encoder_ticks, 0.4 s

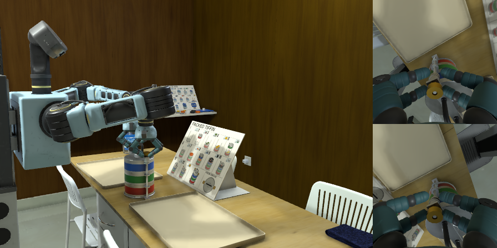R joints 106 32 -101 110 -79 83 107, 413 -68 178, 1 0 -100, -86 50 -1, 14, tips 19 -16 109, 19 14 108, -19 19 110, -19 -19 110. L joints 103 39 -99 108 -80 86 37, 437 118 178, -1 0 -100, 86 -51 -1, 15, tips 19 16 109, 19 -15 108, -19 -19 111, -19 19 111. Torso joints 628. Base. Camera -167 -1255 524, 54 83 -16, 84 -54 1
3249,2409,903,3300,1149,2993,3263,14,19,-16,109,19,14,108,-19,19,110,-19,-19,110,3221,2495,921,3277,1133,3031,2468,15,19,16,109,19,-15,108,-19,-19,111,-19,19,111,628,0,0,2048

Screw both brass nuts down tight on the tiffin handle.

3259,2401,893,3304,1160,2985,3487,16,19,-17,109,19,16,109,-19,13,109,-19,-14,109,3216,2483,924,3264,1126,3030,2251,17,19,17,109,19,-17,109,-19,-13,108,-19,14,109,628,0,0,2048
